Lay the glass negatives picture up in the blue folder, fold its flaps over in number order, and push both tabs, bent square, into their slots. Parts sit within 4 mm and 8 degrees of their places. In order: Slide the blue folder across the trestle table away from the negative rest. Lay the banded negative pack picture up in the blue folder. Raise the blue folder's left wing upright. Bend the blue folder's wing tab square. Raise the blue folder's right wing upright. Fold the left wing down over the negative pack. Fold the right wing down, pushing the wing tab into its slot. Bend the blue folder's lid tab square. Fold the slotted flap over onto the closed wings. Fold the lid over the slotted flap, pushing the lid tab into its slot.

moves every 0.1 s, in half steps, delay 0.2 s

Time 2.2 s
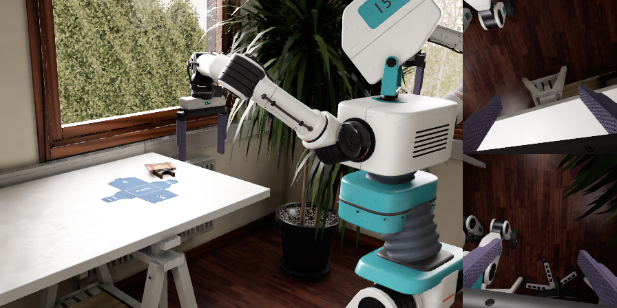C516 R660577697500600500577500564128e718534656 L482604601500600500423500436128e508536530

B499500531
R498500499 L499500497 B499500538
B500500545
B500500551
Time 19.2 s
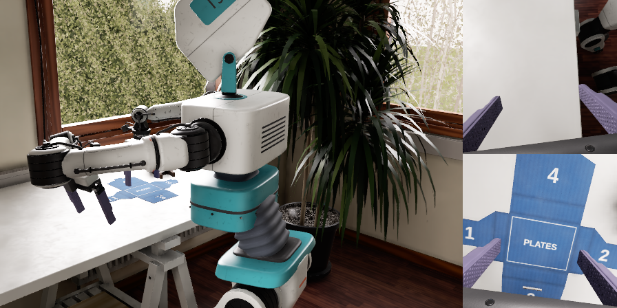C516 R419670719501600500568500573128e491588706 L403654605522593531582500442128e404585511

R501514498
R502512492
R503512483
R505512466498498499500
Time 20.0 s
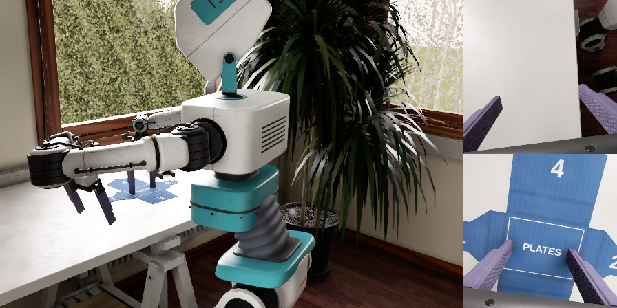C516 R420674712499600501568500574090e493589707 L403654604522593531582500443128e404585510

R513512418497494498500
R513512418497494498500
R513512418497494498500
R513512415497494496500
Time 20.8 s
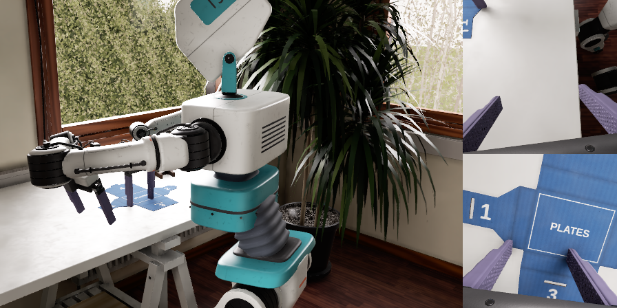C516 R423674681499600501562500579090e491589706 L403654604522593531582500442128e404585510

R513512415497496498500
R513510415497494498500
R513510415e473506478
R512510417494496499500e475504479
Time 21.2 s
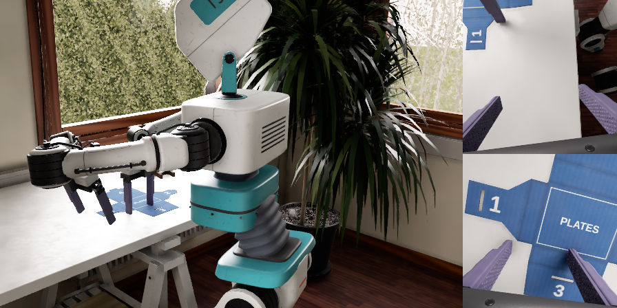C516 R425674664500600502559498581091e485589702 L403654604522593531582500442128e404585510

R514510416494496499500
R512510420495496502500
R510510423496496503500
R509510434
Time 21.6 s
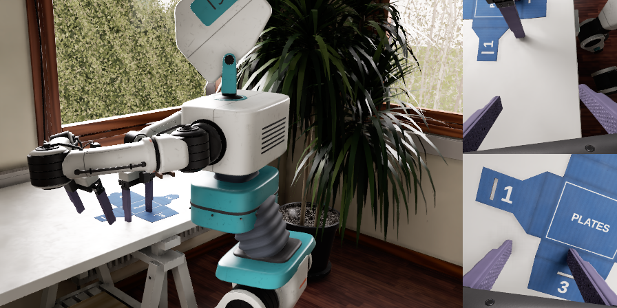C516 R427674648501600502556498583091e479589696 L403654604522593531582500442128e404585510

R509510446496498500500
R510510457
R508510470
R506510481
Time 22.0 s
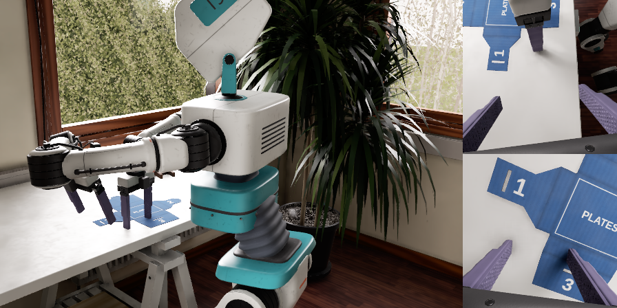C516 R428674636500600502554498584090e474590691 L403654604522593531582500442128e404585510

hold
R505510491496500500500
hold
R504506493496500500537 L500500500500500500460
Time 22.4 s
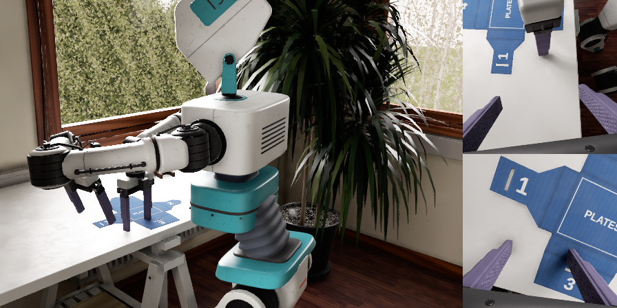C516 R428674634500600502553498585091e474590690 L403654604522593531582500443128e404585510

R504486493 L500500500500500500460
R504462497 L500500500500500500460
R500436516498504503500 L500500500
R499430534500506504500 L500500500500500500460
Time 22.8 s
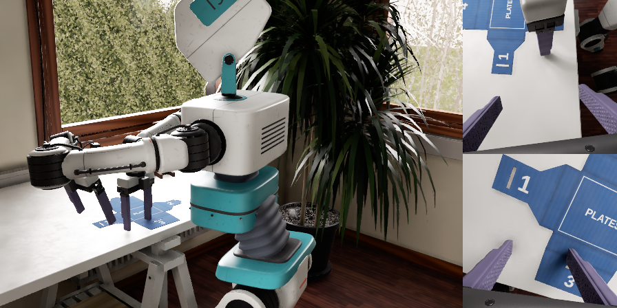C516 R429670633501600501553499585104e474589691 L403654604522593531582500442112e404585510

R499454564503508504500 L500500500500500500478
R500482591504510505500 L498502503499500502500
R497494608506512506500 L494510515495504504500
R498498611508514507500 L491520532489506508500
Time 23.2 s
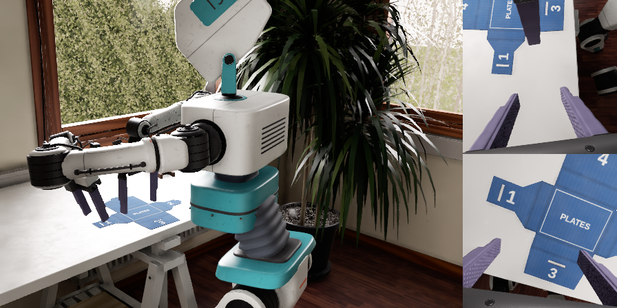C516 R429660646497600502558500581128e482583699 L403654604521593531582500442068e404585511

R498500611507514508500 L484534553483510514500
R499500609507514508500 L477546570478516520500
R498498611508514507500 L477550579476518523500
R501498610508514507500 L477548579476516523500
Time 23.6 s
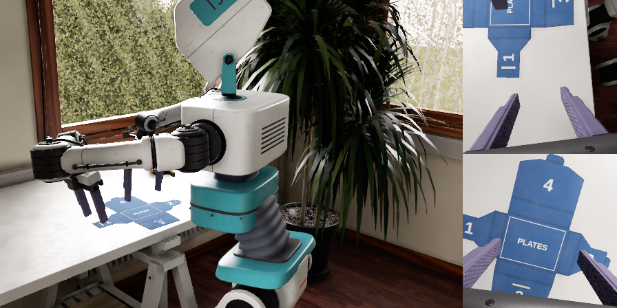C516 R428659668492599507565500576128e492582707 L400660613516597521578500437068e402585522

R501498610508512507500e547490522 L479544566480514519500
R499498609508512507500 L484538550485510515500
R497496608508514507500 L489528528492506510500
R499498609508514507500 L497518510
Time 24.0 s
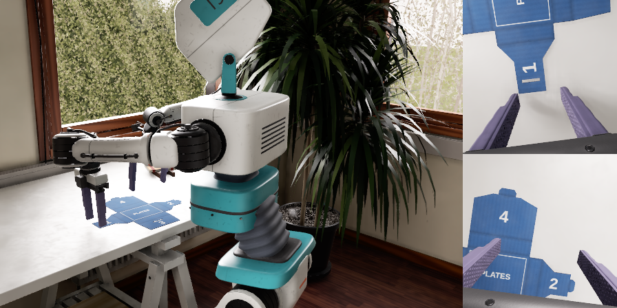C516 R428659696487598514573500568128e506580714 L395671630502600501569499428068e405588557

R499498609508514507500 L499514502501500503500
R500498607508514507500 L500514500
R501498610509514505500
R499496609510514506500
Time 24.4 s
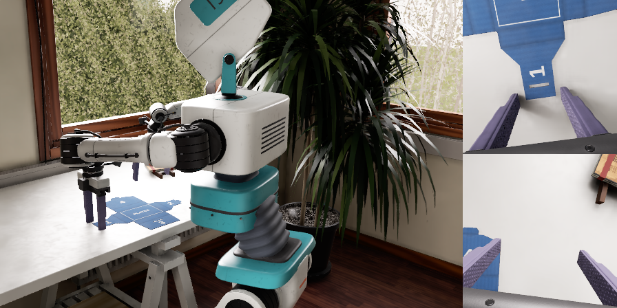C516 R428658720485597520580500560128e512581716 L395674631500600500569500427068e406589559

R499496609510514506500
R499498609509512505500
R499498609509512505500
R499498609510514506500
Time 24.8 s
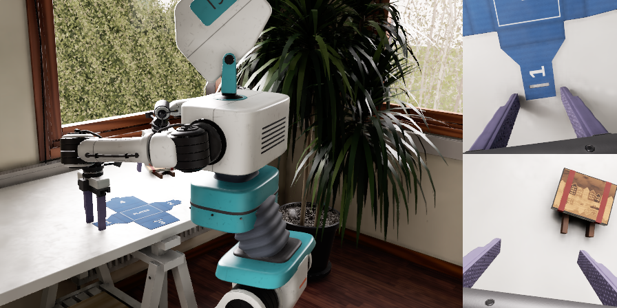C516 R429658745484595528586500551128e513582716 L395674631500600500569500427068e406589559

R499496609510514506500
R499496605509512505500
R498498586507510504500
R497500560505508503500
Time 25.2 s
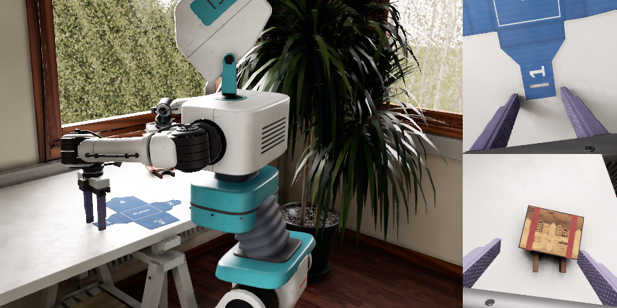C516 R429657769484592536591500542128e508584714 L395674631500600500569500427068e406589559

R497500530
hold
R498500499502500501500
hold
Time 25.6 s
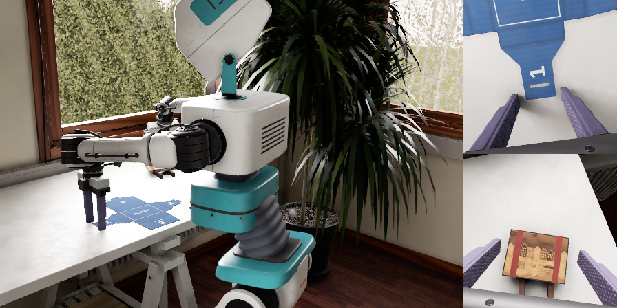C516 R429657777484591538592500539128e503585713 L395674631500600500569500427068e406589559

R499500502
hold
hold
hold
hold
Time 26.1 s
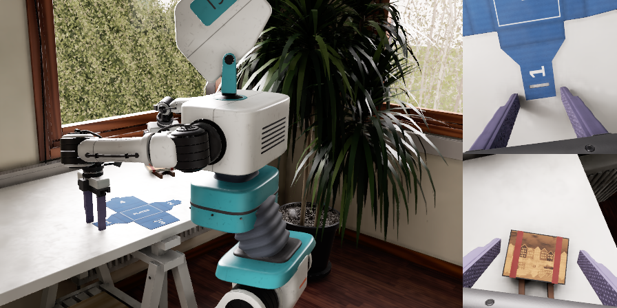C516 R429657777483591539592500539128e504585713 L395674631500600500569500427068e406589559

R498518499 L500508500500500500477
R498534499
R498544499
R497544501
R500534500
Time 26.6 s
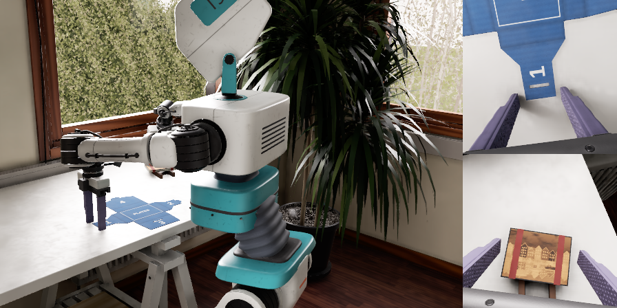C516 R429663777484591539592500539128e503588712 L395674631500600500569500427057e406589559

R500520500 L501508498
R500510500 L503508495
L505508487500498500494
L510508474500494500500
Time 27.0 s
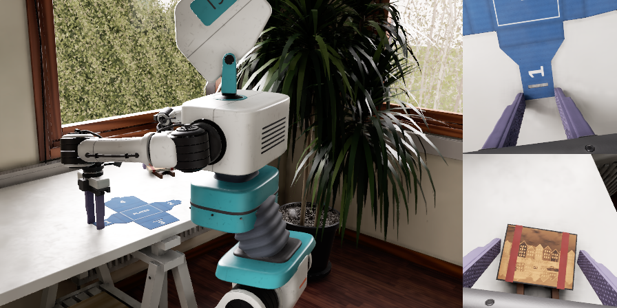C516 R429668777484591539592500539128e501590711 L395674631500600500569500427049e405589559

L512508461498492499500
L516508451498492499500
L518506443498490499500
L520506440497488498500e489490453
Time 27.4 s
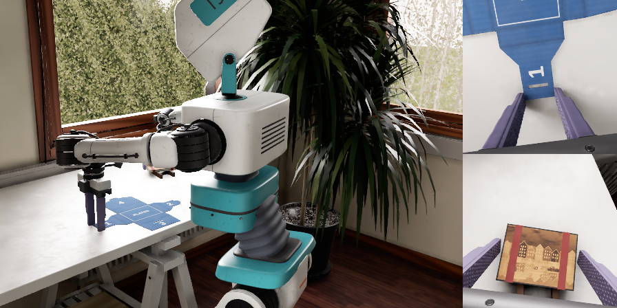C516 R429668777484591539592500539128e501590711 L396674625499600501572502431049e403588552

L519506442497488498500
L518506443498490499500
L517506445498490499500
L516506450498492499500
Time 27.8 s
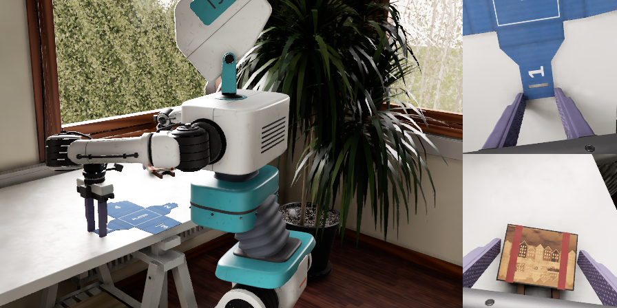C516 R429668777484591539592500539128e501590711 L400674615499600500577501437049e402586544

L514504458498494499500
L511504467498494499500
L505504478
hold
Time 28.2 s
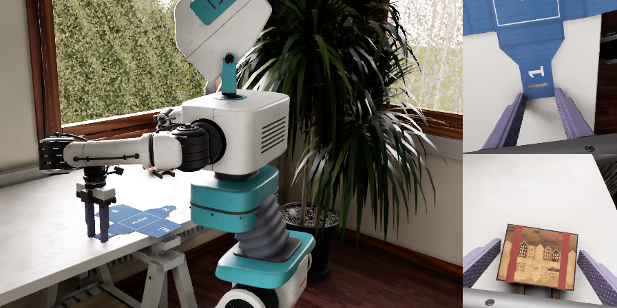C516 R429668777484591539592500539128e501590711 L402674606499600500581501442049e401586535

hold
hold
L500500500500500500500
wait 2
R500500500500502500500
R500500500500502500484 L500500500500500500519
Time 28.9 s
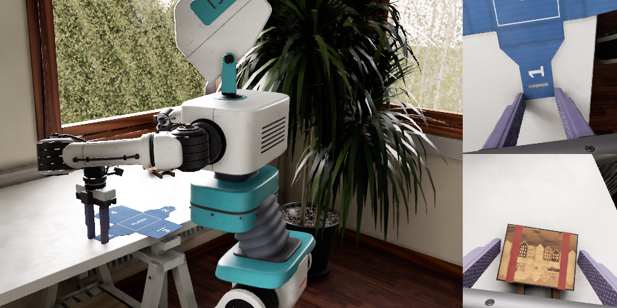C516 R429668777484591539592500539128e501590711 L403674605500600500582500443049e401585532

hold
hold
hold
hold
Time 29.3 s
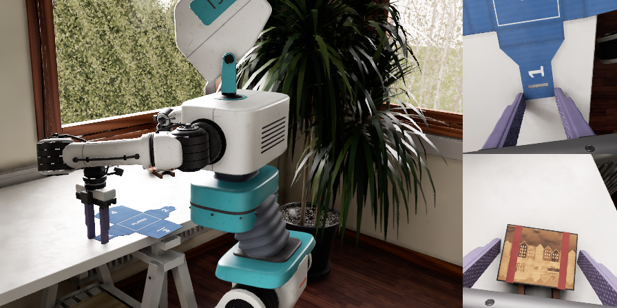C516 R429668777484591539593500538128e501590711 L403674605500600500582500443050e401585532

hold
R500494500 L500496500503500499500
R500482500 L501488498504500497500
R501466494500498500490 L499484497509500491500
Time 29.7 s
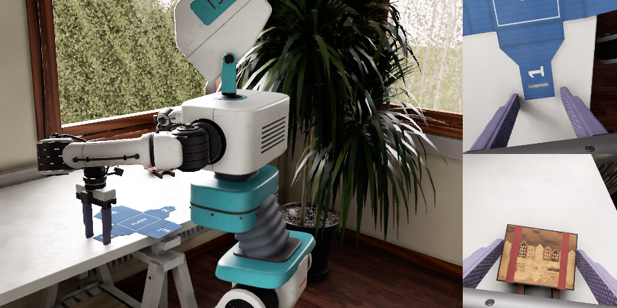C516 R429668777484591539593500538120e501590711 L403674605500600500582500443068e401585532

R501456478500496500500 L501488498519500486500
R498458458500494500500 L500494500526500482500
R500474434500492500500 L500496500530502480500
R500490418500490500500 L499498502529502482500
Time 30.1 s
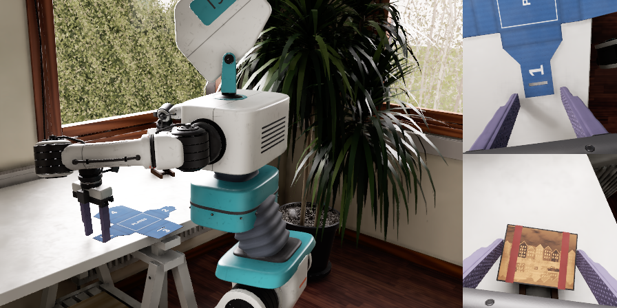C516 R429660773483591539592500540120e507585714 L403671604508599511582500443068e402587522

R499500408500490500500 L499500502522500485500
R499502403498488499500 L499500502515500490500
R499504403498488499500 L500500500507500495500
R499504403500488500500
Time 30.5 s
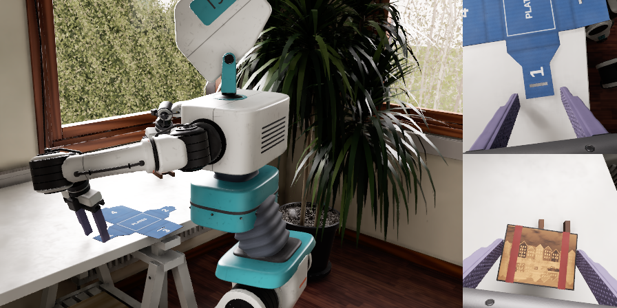C516 R428658758481590538589500546120e514583716 L403671605519594528581500442068e404590514

R499504403500488500500
R500504402498488499500
R499504403498488499500
R499504403498490499500
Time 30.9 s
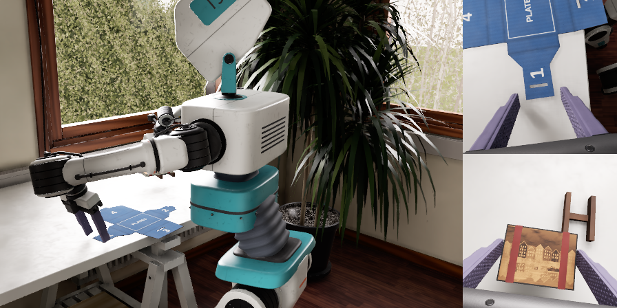C516 R428659733477590536584500555120e517583717 L403671605522593531581500442068e404591513

R499504403498490499500
R499502403500488500500e478498495
R501502404500488500500e474498493
R499502403500488500500e465498490
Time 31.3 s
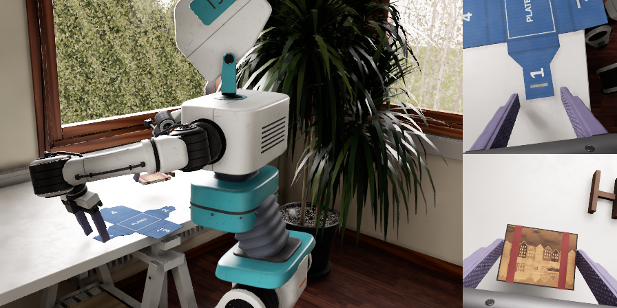C516 R428660712474591534579500561120e513584716 L403671605522593531581500442068e404591513

R499504403498488499500e463502489
R499504403498488499500
R499502403500488500500
R501502404500490500500
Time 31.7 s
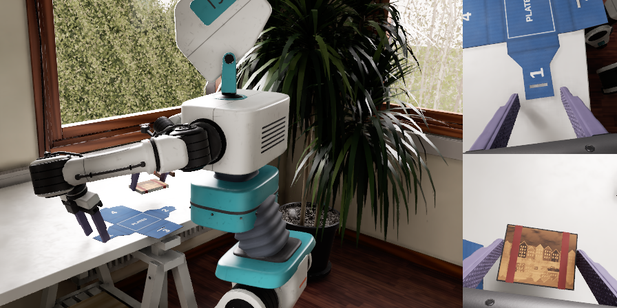C516 R427661693472591532574500568120e507584714 L403671604522593530581500442068e404591513

R501504404498490499500
R499504403498488499500
R499504403499488502500
R500502406499488502500
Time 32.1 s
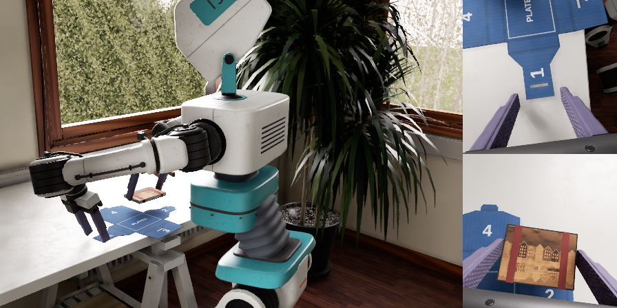C516 R427662669469591528567500574120e492587706 L403671605522593531581500442068e404591513

R499502410500488500500
R500502422498490499500
R500502443498494499500
R501500466500496500500
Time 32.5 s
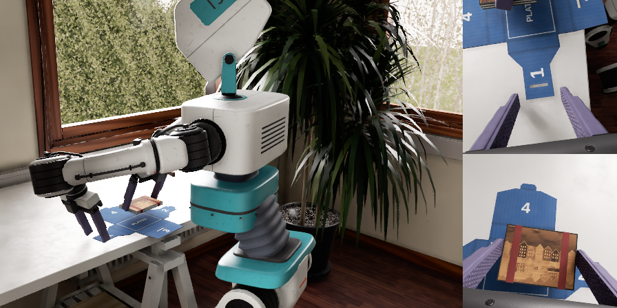C516 R427663648466591526560500580120e480589697 L403671605522593530581500442068e404591513

R501500487
hold
R500498500
hold
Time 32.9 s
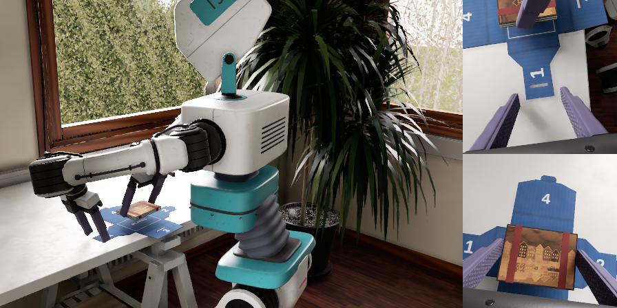C516 R427663642466591525558500581120e477590694 L403671605522593531581500442068e404591513

hold
R500514500
R500530500 L501500498
R501538498
R501534498
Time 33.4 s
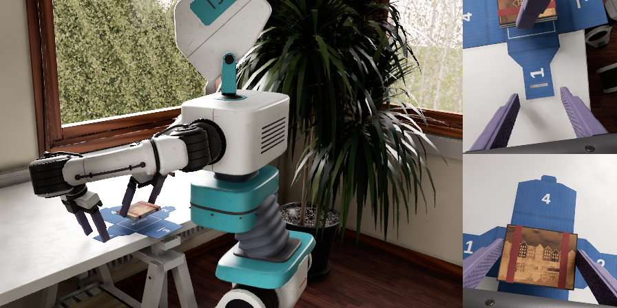C516 R427665642466591525558500581120e477592694 L403671604522593531581500442068e404591512

R503524499
R503512499
hold
R500500500
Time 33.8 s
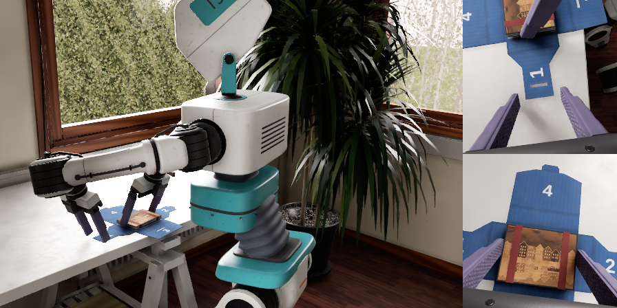C516 R427672642466591525558500581120e478595693 L403671604522593531581500442068e404591512

hold
hold
R500500500500500500510
R500500500500500500506
hold
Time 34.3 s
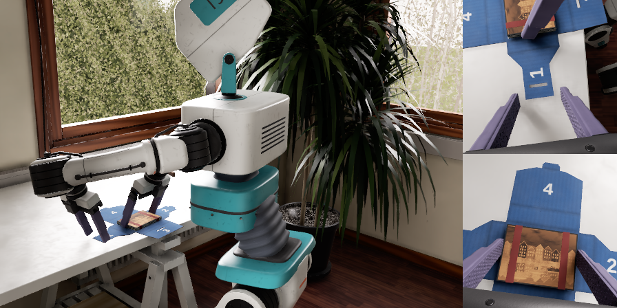C516 R427672642466591524558500581120e478595693 L403671604522593531581500442068e404591512

hold
R500488500500502500500
R500468500
R501460503489510499500
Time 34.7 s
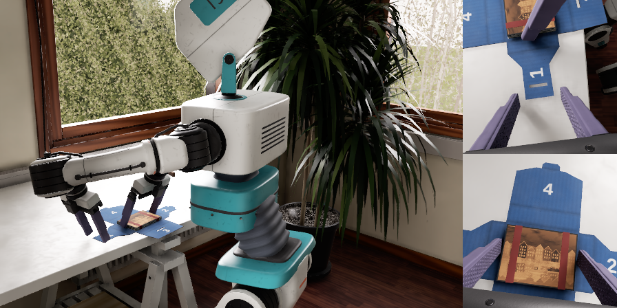C516 R427671642466591524559500581126e478594693 L403671604522593531581500442068e404591512

R503464506477524496500
R507476508464536494500 L500500500493500505500
R510492508456544492500 L500500500479500513500
R510500510455546491500 L502502501468500521500
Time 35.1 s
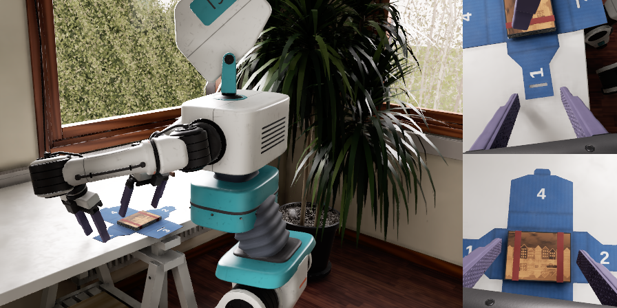C516 R428664642470594517568509573126e480592697 L403671604521593530581500442068e404591512

R510502510455548491500 L502506501459500528500
R510502508454548493500 L498508499465500526500
R510502508454548493500 L498508499480500516500
R509500509454548493500 L498512499
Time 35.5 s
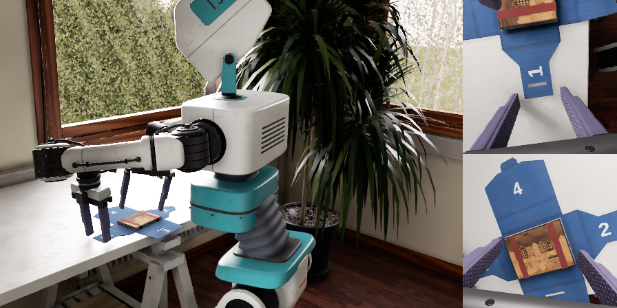C516 R430664644478597489592524532126e496597707 L403672604502600503581500442068e401586529

R509500509454546493500 L500514500
R509502509452546492500 L500512500500500500500
R510502508452548492500 L500506500
R510502508454548493500
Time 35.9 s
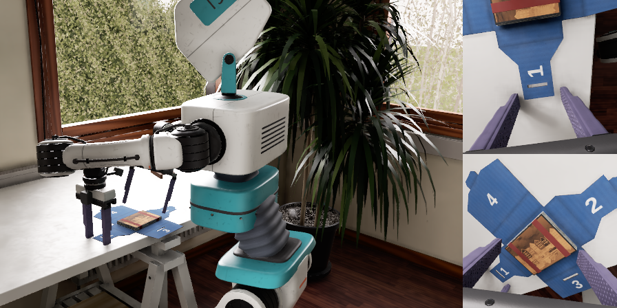C516 R432664646476591466597523493126e508600711 L403674604500600500581500442068e401586532

R509502509454548493500
R507510508460542494500
R506524506468530496500
R503530502480518498500
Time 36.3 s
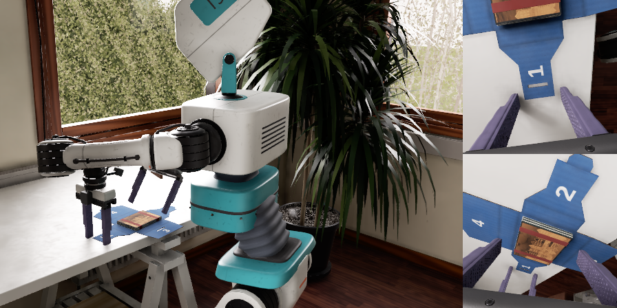C516 R434665648463575446586506449126e528604714 L403674604500600500581500442068e401586532

R501526503492508498500
R500524500498502499500
R500526500
R500522500e496500500
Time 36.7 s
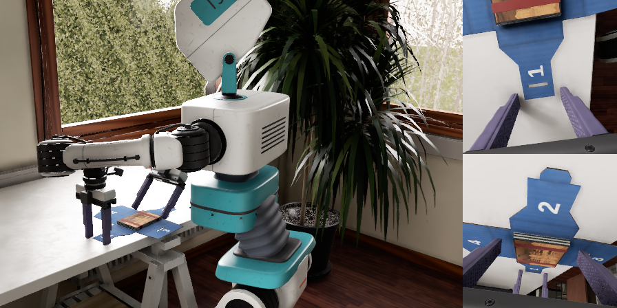C516 R435670649459571442581499442126e531607714 L403674604500600500581500442068e401586532

Re496498500
hold
hold
hold
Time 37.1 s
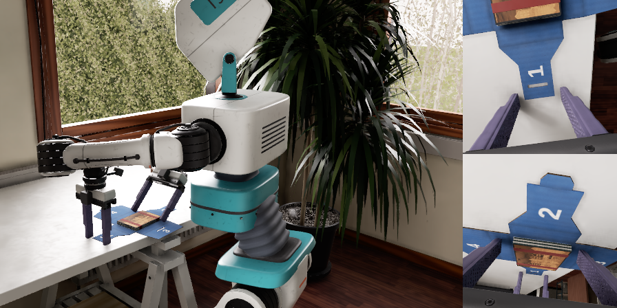C516 R434672649458570442581500442126e531607713 L403674604500600500581500442068e401586532

L502506501500500500477
hold
hold
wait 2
L500506500500500500493
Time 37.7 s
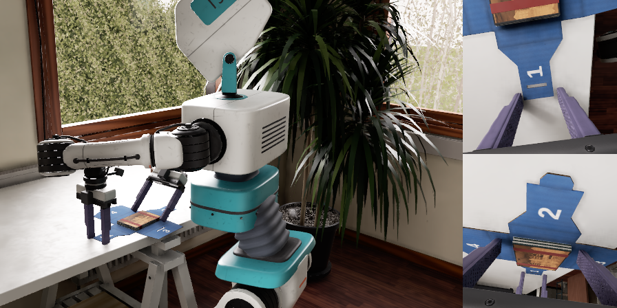C516 R434672649458569442581500442126e531607713 L403674604500600500581500442049e401586532

L501488503
L503456506500500500504
L511428517e497458505
L520420530
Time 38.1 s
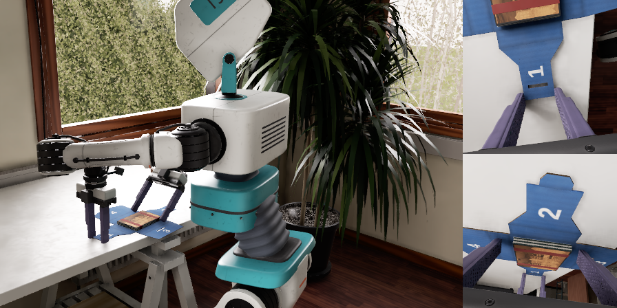C516 R434672649458569442581500442126e531607713 L403670604500600499582500442050e401584533

L530424542
L537432553
L541446562
L545462566
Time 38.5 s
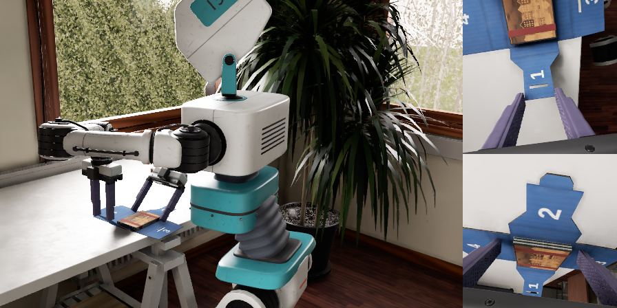C516 R434672649458570442581500441126e531608714 L409653612499600499582500442050e401575539

L536480554495500504500
L519494527482500513500
L506504510474500518500
L503508506473502519500
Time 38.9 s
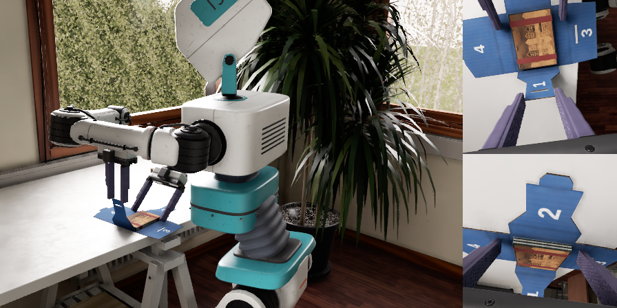C516 R434672649458570442581500441126e531608714 L416647622496600495582500442049e403572551

L507512508474502518500
L510516515478502515500
L515522522485502510500
L518530526
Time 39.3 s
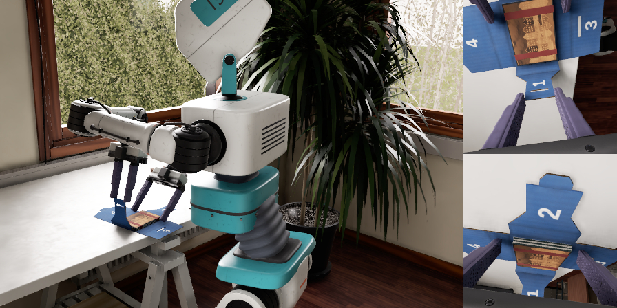C516 R434672649458570442581500441126e531608714 L417649624481594473582500442049e411570572

L513528521500500500500
hold
L501504503
hold
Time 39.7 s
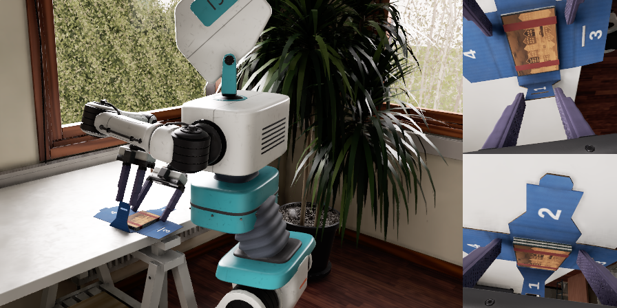C516 R434672649458570442581500441126e531608714 L420653628479593470581500442049e415573578

hold
L500502500500500500540
L500502500500500500540
L500502500500500500540
L500502500500500500540
L500502500500500500540
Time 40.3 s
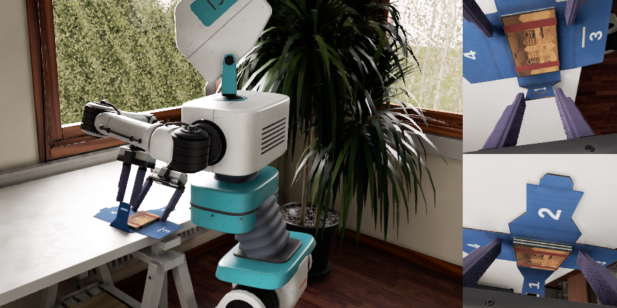C516 R434672649458570442581500441126e531608714 L420653628479593470581500442049e415573578

L499502502500500500534
hold
hold
hold
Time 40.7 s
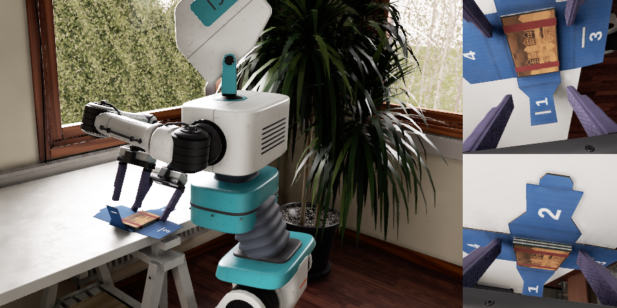C516 R434672649458570442581500441126e531608714 L420653628479593470581500442089e415573578

hold
hold
hold
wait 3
R504506500 L500504500507500495500
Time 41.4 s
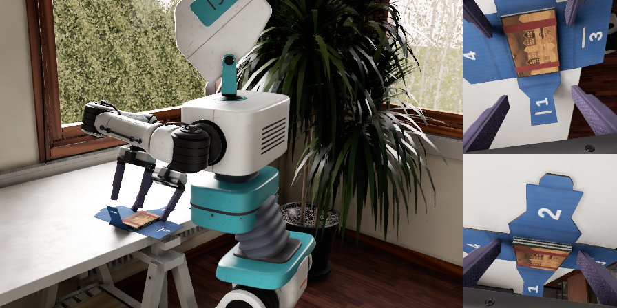C516 R434672649458570442581500441126e531608714 L420653628479593470581500442104e415573578

R504490500 L501508503516500488500
R510484510 L501516503528500479500
R522488530504500497500 L504524505541500472500
R538496555505498496500 L504526505548500467500
